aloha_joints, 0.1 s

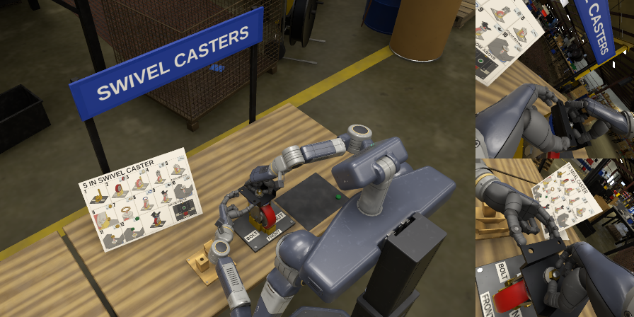R joints 28 81 -83 104 59 -70 41, 473 6 185, 0 0 -100, 80 60 0, 14, tips 17 26 106, 17 67 108, 6 43 74, -10 40 66, -21 39 60. L joints 87 36 -98 103 112 -36 19, 470 89 205, 2 -100 0, -100 -2 10, 70, tips 15 -4 124, 24 -89 126, 7 -89 125, -10 -40 66, -21 -39 59. Torso joints 572. Base. Camera -310 731 1472, 55 -43 -72, -63 -78 -1
[1.523, 0.636, -1.707, 1.806, 1.958, -0.632, 0.340, 0.73, 0.015, -0.004, 0.124, 0.024, -0.089, 0.126, 0.007, -0.089, 0.125, -0.010, -0.040, 0.066, -0.021, -0.039, 0.059, 0.483, 1.417, -1.449, 1.818, 1.035, -1.223, 0.716, 0.14, 0.017, 0.026, 0.106, 0.017, 0.067, 0.108, 0.006, 0.043, 0.074, -0.010, 0.040, 0.066, -0.021, 0.039, 0.060, 0.572, 0.000, 0.000, 0.000]

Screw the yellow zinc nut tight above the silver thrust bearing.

[1.523, 0.636, -1.708, 1.806, 1.958, -0.632, 0.341, 0.73, 0.016, -0.004, 0.124, 0.024, -0.089, 0.126, 0.007, -0.089, 0.125, -0.010, -0.041, 0.066, -0.021, -0.039, 0.059, 0.486, 1.412, -1.453, 1.819, 1.032, -1.218, 0.711, 0.07, 0.018, 0.031, 0.106, 0.018, 0.060, 0.108, 0.006, 0.043, 0.074, -0.010, 0.040, 0.066, -0.021, 0.039, 0.060, 0.572, 0.000, 0.000, 0.000]
